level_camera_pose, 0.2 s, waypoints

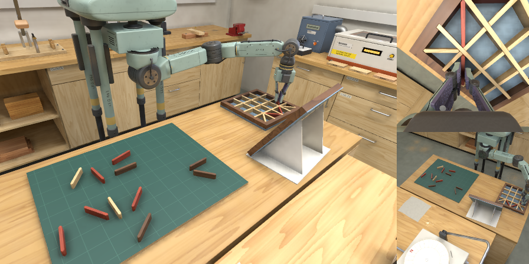R 421 494 1091, 0 100 0, -100 0 10, 7. Base. Camera 548, 2 55 84, 100 -4 0
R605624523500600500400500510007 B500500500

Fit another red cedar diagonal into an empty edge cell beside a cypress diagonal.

R605625523500600500401500510000
